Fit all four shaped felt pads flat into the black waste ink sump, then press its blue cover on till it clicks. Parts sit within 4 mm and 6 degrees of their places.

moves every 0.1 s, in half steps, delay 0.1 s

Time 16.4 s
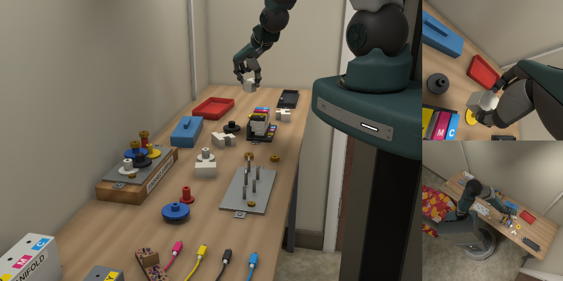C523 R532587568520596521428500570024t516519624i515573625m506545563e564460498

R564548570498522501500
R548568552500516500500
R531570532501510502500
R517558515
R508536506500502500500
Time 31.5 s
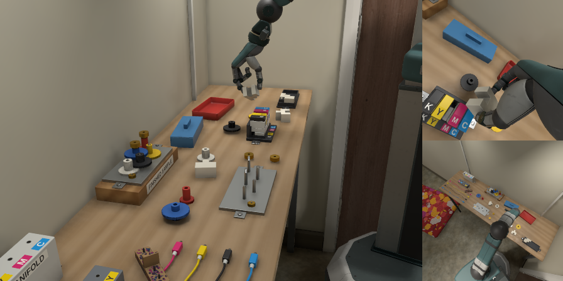C523 R530591564525594479414532540025t516518624i515571625m506545563e607473551

R519500534490534488500t499508499
R518500532490534488500
R518500532490534488500
R518502532492534488500
R518502532493534490500
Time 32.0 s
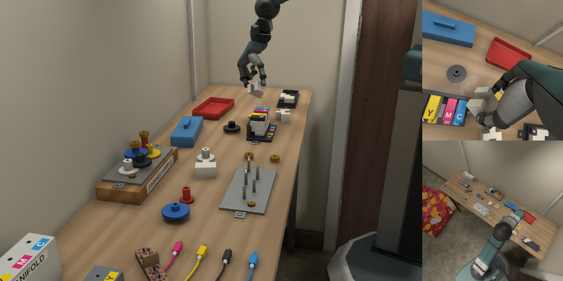C523 R535591572526589461435545561025t514518624i515571625m506545563e607475556

R520502531493534490500
R520500531492534488500
R520500531492534488500
R520502529494534487500
R520502529494536487500
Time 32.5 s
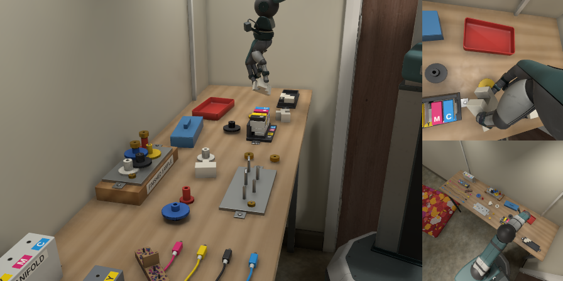C523 R540591580520583447464556574025t514518624i515571625m506545563e607476561

R520500529494536489500
R520500529494534489500
R520500529496534487500
R520500529496534487500
R521502527496534487500
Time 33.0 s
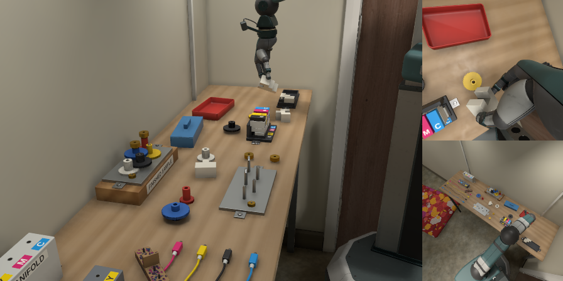C523 R545591588509578438497563578025t514518624i515571625m506545563e608478566

R521502527496534487500
R519500528498534486500
R519500528497534484500
R519500528497534484500t501508499
R520500525497534484500
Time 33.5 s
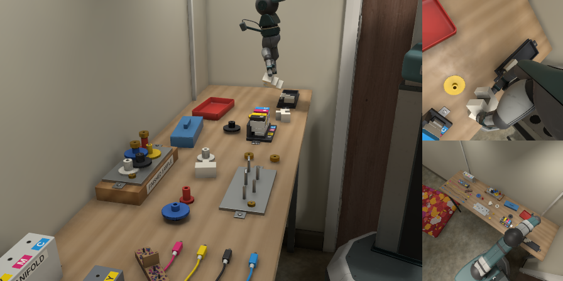C523 R550591596498575434530564571025t514518624i515571625m506545563e608481572

R520498525500534485500
R519500526500532485500
R519500528499532484500
R521500527498534482500
R519500528501534483500
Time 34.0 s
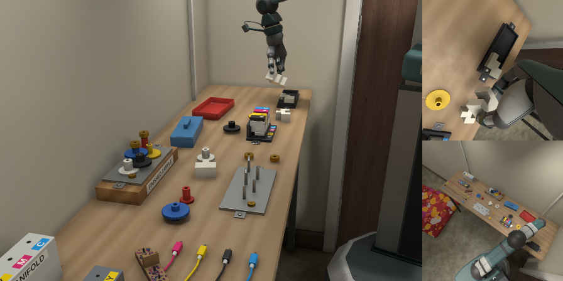C523 R555591603487575435560558555025t515518624i515571625m506545563e608485577

R519500526501532483500
R519500526500532481500
R519500526500532481500
R519500526500532481500
R520498525502532480500
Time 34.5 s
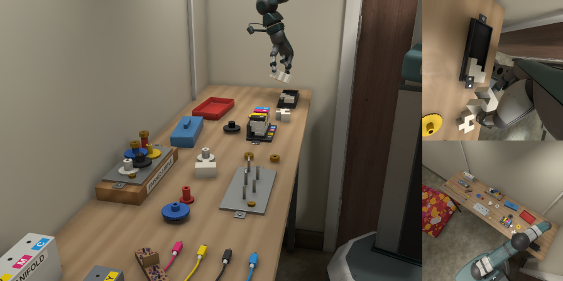C523 R561591611481578440583545532025t515518624i515571625m506545563e608490583

R519498526502532479500
R519500528502530479500
R519500528502530479500
R519500526502530479500
R517502526504528478500
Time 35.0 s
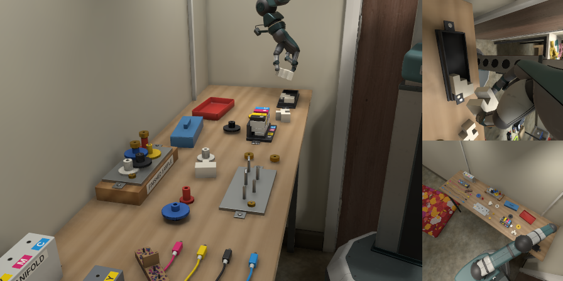C523 R566591619480583448596527505025t515518624i515571625m506545563e608497589

R517508528503528476500
R517516528503528476500
R517534528503528476500
R516548524504524478500
R512552517502516485500
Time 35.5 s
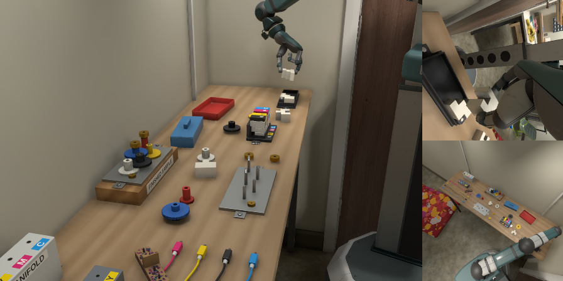C523 R571597627486588455598505479025t515518624i515571625m506545563e607512596

R507548508501508491500
R503536501
R500520500
R500508500
R500502500
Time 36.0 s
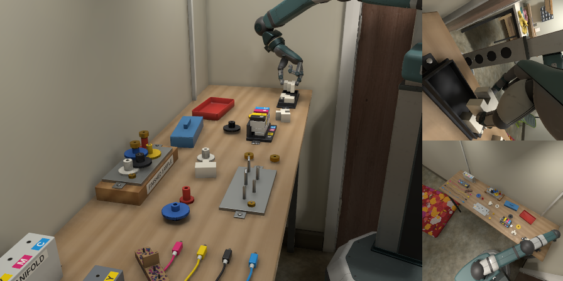C523 R573606629488589456596500473025t515518624i515571625m506545563e606520597

hold
R500500500500500500500
Rt502508499
R502502499502502499500
R504504499504504499500
R504510499
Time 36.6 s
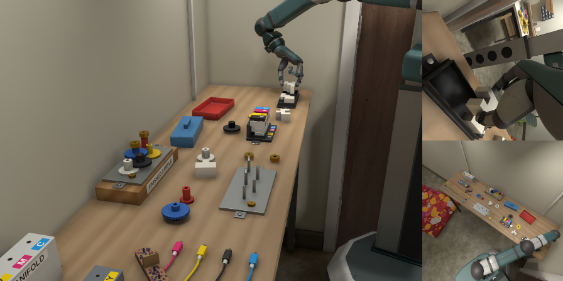C523 R573607629488590458596500472025t516518624i515571625m506545563e606520597

R502516499
R498520501
R496522499
R496522495
R496518493502500499500
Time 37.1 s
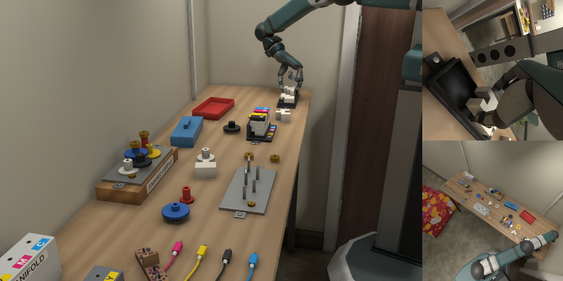C523 R573612629488590458596500472025t516518624i515571625m506545563e606524598

R496516493
R498514494502500499500t499507499
R499512496
R501510497
hold
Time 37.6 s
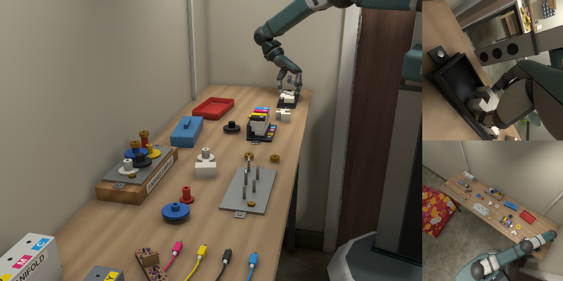C523 R572615628488591459596500472024t516518624i515571625m506545563e605525597

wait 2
Rt501505500i501494499
Rt500502500i500498500
Rt500499500i500501500
Rt500497500i500503500
Rt500495500i500505500
Rt500489500i500514500m500499505
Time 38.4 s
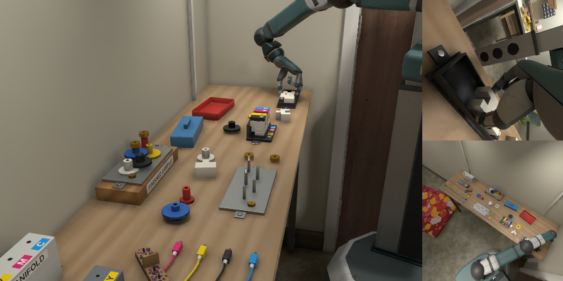C523 R572616627488591459596500472028t515516624i515573625m506545563e605525597

Rt500491500i500511500m500498507
Rt500497500m500499507
Ri500501500m500500506
hold
Rm500501503
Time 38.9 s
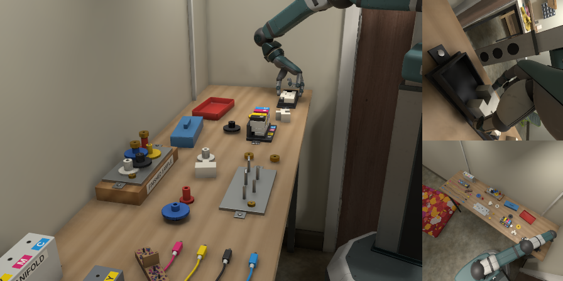C523 R572616627488591459596500472040t515508624i515585626m506543572e605525597

hold
Rm500500501
hold
hold
R500482500t500498500i500502500
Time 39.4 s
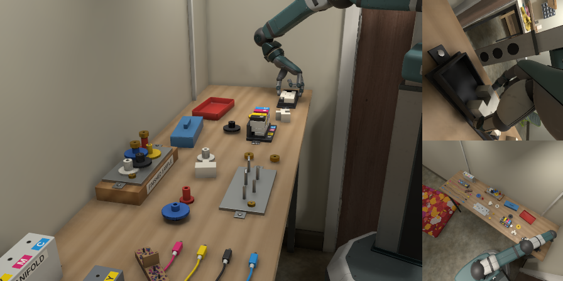C523 R572616627488591459596500472040t515509624i515585626m506544574e605525597

R500464500501498502500
R503454497500492513500
R506454494501484523500
R508466493503478529500
R508482493503476530500
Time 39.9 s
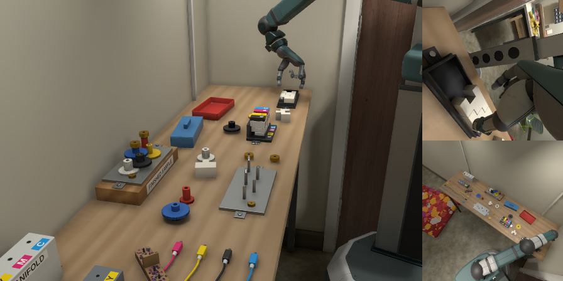C523 R573606627479589458597514482043t515507625i515586626m506543574e608507595

R508494493505476528500
R506498492505476528500
R506500492507474527500
R506500492508474527500
R506500492508474525500
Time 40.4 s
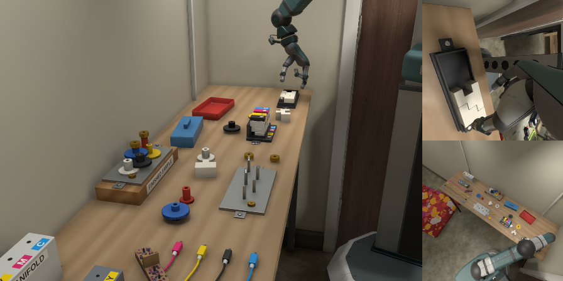C523 R574605625467584456591540507043t515507625i515587626m506543574e614492591

R506500492507472523500
R506500492509472522500
R505500494511472522500
R505500494513472521500
R504500492513470521500
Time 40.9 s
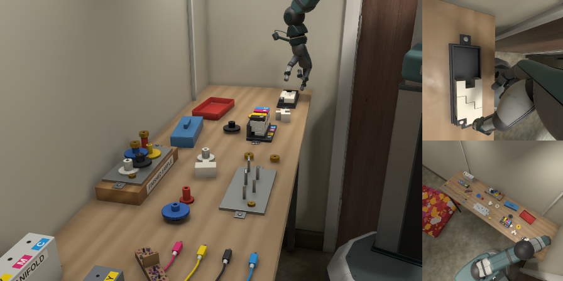C523 R576605623461580454575556535043t515507625i515587626m506543574e619483587

R506500492514470519500
R506500492514470519500
R504498492516470516500
R504498492516470516500
R504500492517470514500
